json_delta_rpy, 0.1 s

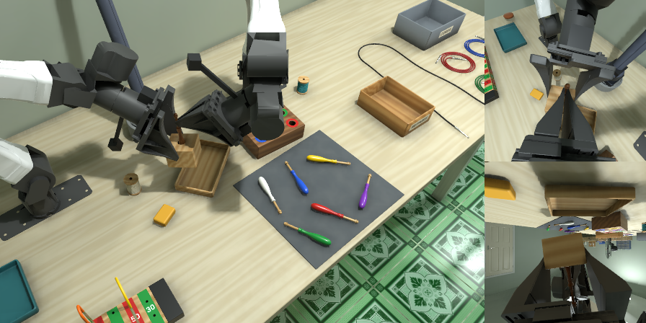R 190 -25 113, 68 57 -47, -70 69 -17, 59. L 193 -6 179, -47 -64 -61, -71 68 -17, 4. Camera 709 -275 729, -50 41 -76, 63 78 1

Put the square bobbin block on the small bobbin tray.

{"right": {"grip": 0.66}, "left": {"position": {"x": 0.8, "y": 0.2, "z": -1.7}, "rotation": {"roll": 0.2, "pitch": 0.0, "yaw": 0.1}, "grip": 0.30}}
